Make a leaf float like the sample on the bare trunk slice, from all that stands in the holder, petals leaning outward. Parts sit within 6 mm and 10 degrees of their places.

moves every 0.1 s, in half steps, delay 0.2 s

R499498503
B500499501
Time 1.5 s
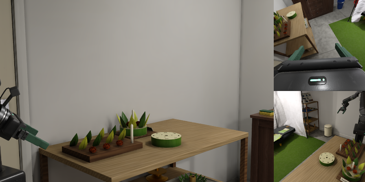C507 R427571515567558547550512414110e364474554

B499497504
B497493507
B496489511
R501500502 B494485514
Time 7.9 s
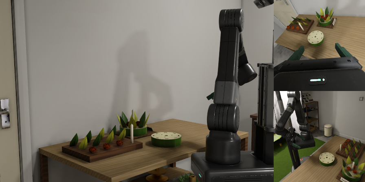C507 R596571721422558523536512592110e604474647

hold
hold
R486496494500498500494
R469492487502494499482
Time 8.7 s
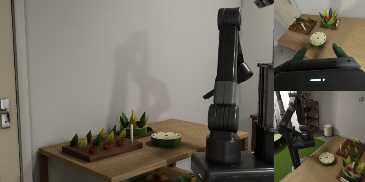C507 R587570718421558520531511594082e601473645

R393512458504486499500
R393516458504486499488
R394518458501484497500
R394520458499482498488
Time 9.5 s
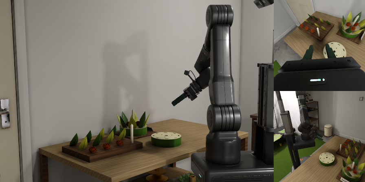C507 R542576702420561502508507599043e588471637

R398532461501480497500
R398532461503480497497
R398534461503480497500
R399536460501482497500
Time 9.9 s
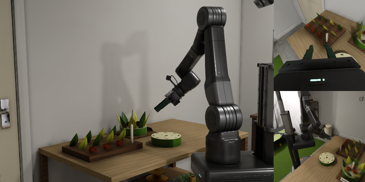C507 R520583693422562490493507599043e581472641

R400538462504486499500
R401542464506488498500
R403546463505490496500
R406552467505492496500
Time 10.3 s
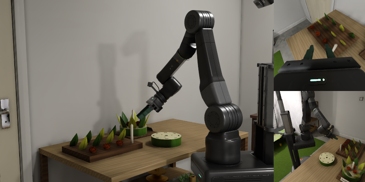C507 R498591685426564482480505598040e569475647

R413558471505496496500
R423560476507502496500
R440554483505504496500
R458546486503504497500
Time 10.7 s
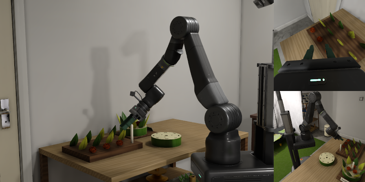C507 R479603679429568481476502597040e554481652

R473530494
R486516496
R495504497
hold
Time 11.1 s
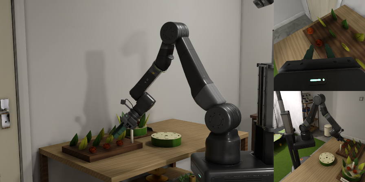C507 R470612677430569484478500598040e543487654

R501498497
hold
hold
R497504497
R492512494
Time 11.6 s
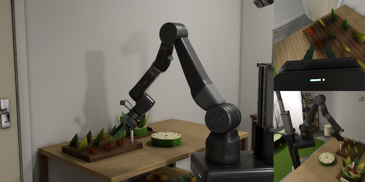C507 R469612676430569484478500598040e542488654

R480526490
R469538489
R465542488
R467536489
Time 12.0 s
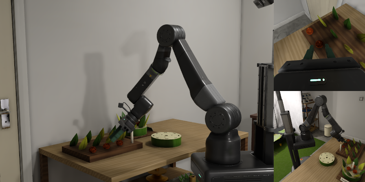C507 R466616675430569484478500598040e539490656

R476522491
R487512493
hold
hold
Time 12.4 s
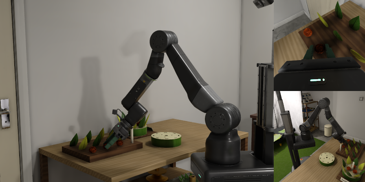C507 R460623674430570484478500598040e531496658

R502498499500500500497
R502498499500500500496
hold
hold
R502498499500500500497
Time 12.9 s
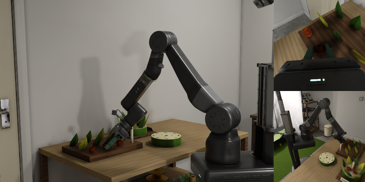C507 R459624674430570484478500598036e531497658

hold
R501498497500500500497
hold
hold
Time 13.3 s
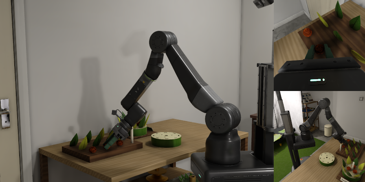C507 R459624674430570484478501598033e531497658

R502498499502500499496
R502498499500500500509
R501498497501500502497
R502498499501500502496
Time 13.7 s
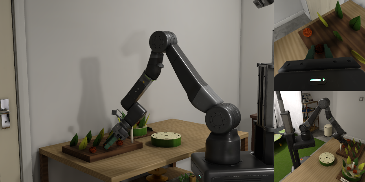C507 R459624674430570484478500598030e531496658

R504498499500500500509
R501498497500500500509
R501498497
R502498499500500500497
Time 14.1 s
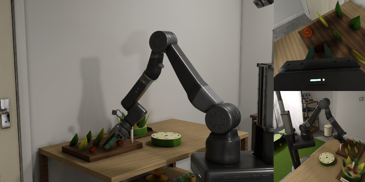C507 R459624674430569484478500598029e531496658

R502498499
hold
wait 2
R501498497500500500496
R501498497500500500509
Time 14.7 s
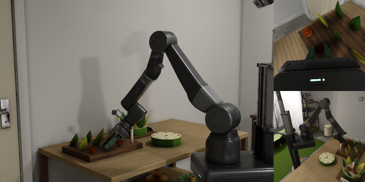C507 R459624674430570484478500598028e531496658

hold
R502498499500500500497
R502498499500500500496
R502498499500500500509
hold
R503496497
R503490497
R501478497
R502462499
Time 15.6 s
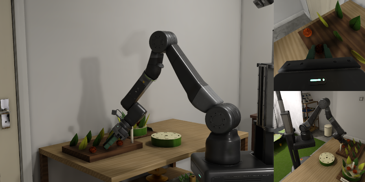C507 R459624674430570484478501598028e531496658

R503444501503500503500
R508424506504500505500
R519414515504502507500
R534410527507504508500
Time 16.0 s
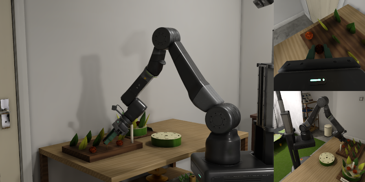C507 R459616674430569484478500598028e535492654

R548416539507508508500
R562426552507512508500
R572440561506514506500
R580454567506516505500
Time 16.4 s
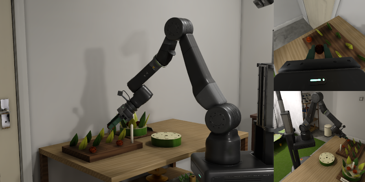C507 R466598680425566490481494598028e549482648

R582466569505520503500
R585474572505522503500
R587482571503522501500
R588490573502522499500
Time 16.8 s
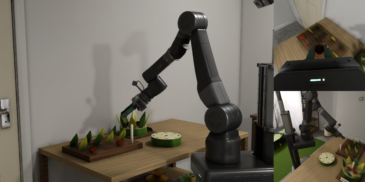C507 R483587694422563502494490599028e563476645

R588498573499522498500
R590506572499522498500
R587516571497522497500
R586528567496520495500
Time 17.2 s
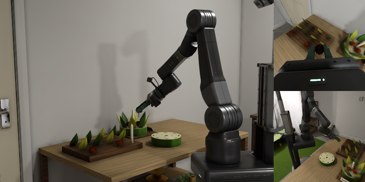C507 R502585709423563515510489599028e572475647

R579542563494518495500
R572558555490516495500
R557568543488512495500
R540572527488506495500
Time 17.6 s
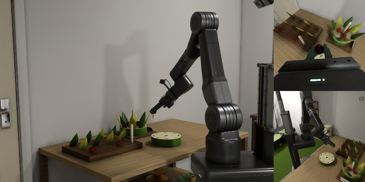C507 R520591724428565523524492597028e576477655

R523564514491502497500
R510550505
R504534499
R501520496
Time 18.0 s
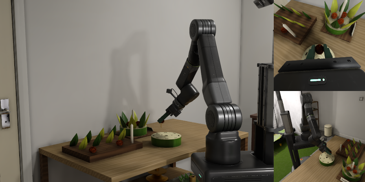C507 R530606731431569521529500596028e576484670

R499508498
R499504498
hold
hold
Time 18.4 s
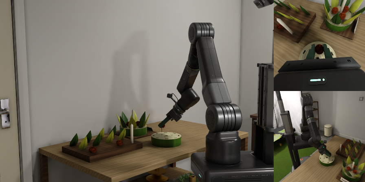C507 R530611731431569521529500596028e576487674

hold
hold
hold
R499498496
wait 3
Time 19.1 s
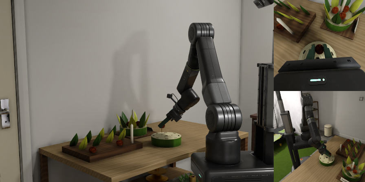C507 R530611731431569521529500596028e576487674

R499500498
R499504498
R499508498
R499510498
R499508498
R499506498
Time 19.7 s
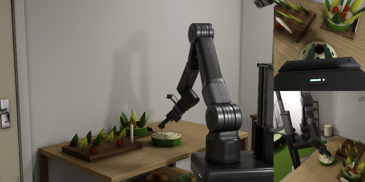C507 R530612731431569521529500596028e576487675

R500506500
R500508500
R501508497
R501508497
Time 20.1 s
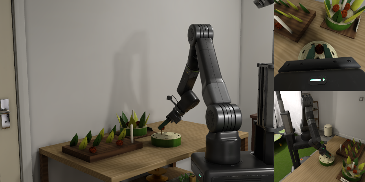C507 R530614731431569521529500596028e575488677

R499506498497500499509
hold
R499500498500500500500
hold
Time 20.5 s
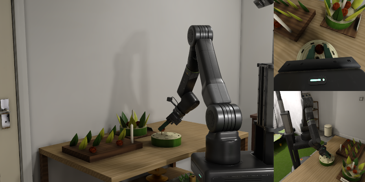C507 R530616731431570521529500596028e575489678

hold
hold
hold
R499506498
R499512498
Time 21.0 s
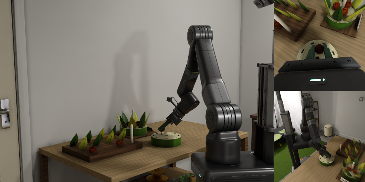C507 R530616731431570521529500596028e575490678

R499516498
R499516498
R501510497
R501504497500500500509
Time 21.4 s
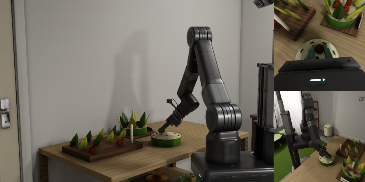C507 R530619731431570521529500596029e575491680

hold
hold
hold
hold
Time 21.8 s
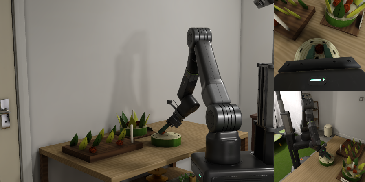C507 R530620731431569521529500596028e575492681

hold
hold
R499498496500500500511
hold
hold
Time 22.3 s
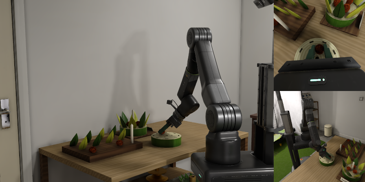C507 R530620731431570521529500596038e575492681

hold
R504496499
R510488497
R517474493502500499500
R522460489503496497500
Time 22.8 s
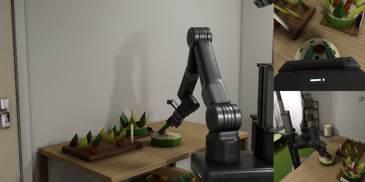C507 R531619731431570521529500596040e575492681

R519446486506490492495
R509436481508486487500
R489432478512480484490
R468436479513474481500
